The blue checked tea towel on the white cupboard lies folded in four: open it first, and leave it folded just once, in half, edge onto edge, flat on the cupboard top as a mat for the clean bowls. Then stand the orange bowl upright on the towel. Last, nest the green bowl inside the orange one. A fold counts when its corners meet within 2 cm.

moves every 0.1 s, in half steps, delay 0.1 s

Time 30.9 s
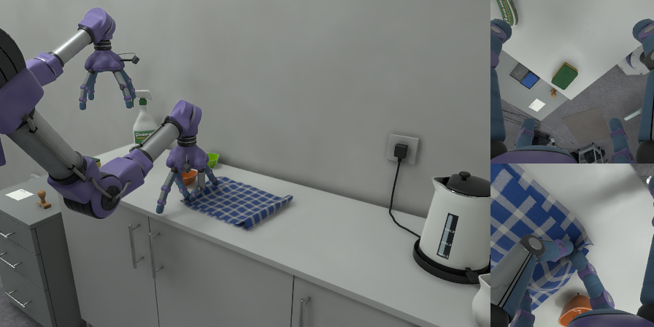C521 R457639542500600500422500562001t500488677i621500674m499509676r372500672 L374578615500600500582500443195t500610679i610500679m500390679r390500679

R541458483500512500500i493500504
R550462482500516500500
R547474483499518502500r499500499
R535484488499516502500
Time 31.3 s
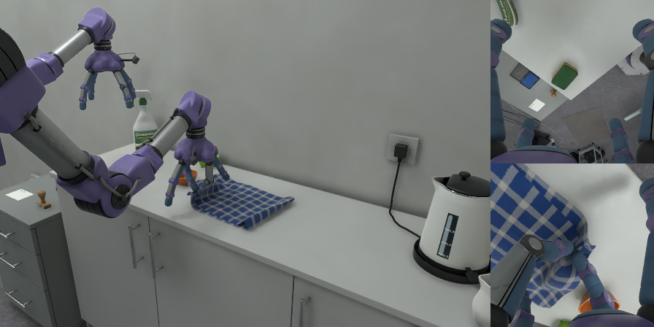C521 R466632539500600500430500571001t500488677i616500677m500509676r373500672 L374577615500600500582500443195t500610679i610500679m500390679r390500679

Ri499500500
hold
hold
hold
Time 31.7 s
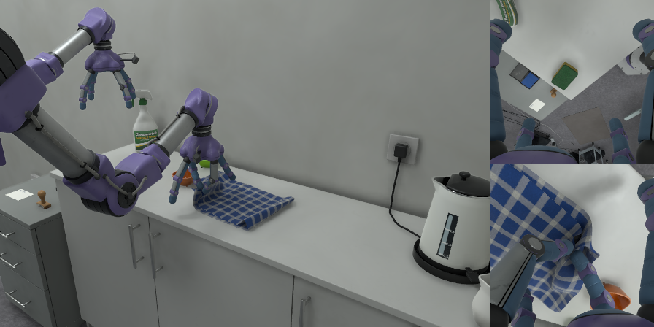C521 R467631539500600500431499572001t500488677i615500677m500509676r376500674 L374577615500600500582500443195t500610679i610500679m500390679r390500679

R500500500
hold
R491504503500496500500
R477510507500490500500
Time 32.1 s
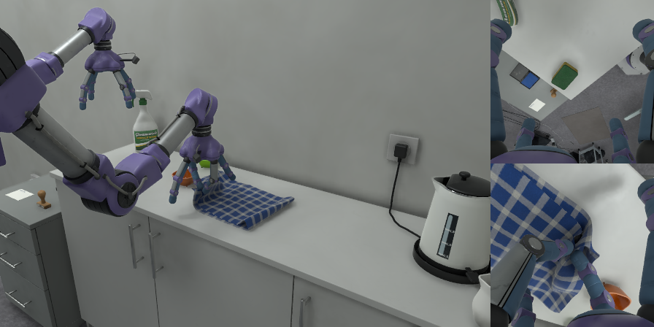C521 R467632539500600500430500572001t500488677i615500677m500509676r376500674 L374577615500600500582500443195t500610679i610500679m500390679r390500679

R462518513500486500500
R455522517501484498500
R457526516501484498500
R467530513500488500500
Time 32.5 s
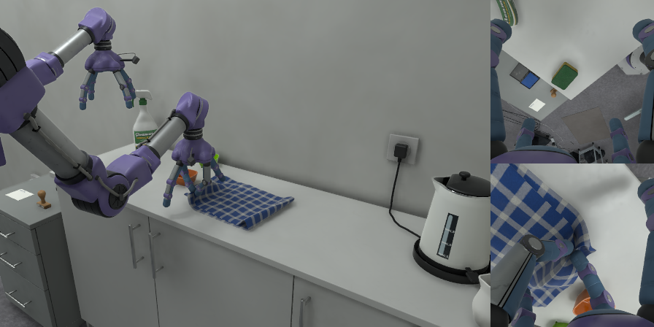C521 R458637542500600500422500563001t500488677i615500677m499509676r376500674 L374577615500600500582500443195t500610679i610500679m500390679r390500679

R479530508
R488528505m501469476r494500496
R494518500t500515489i506500497m501477482
R497508495500498500500t500499497i519500490m501498495r487500491
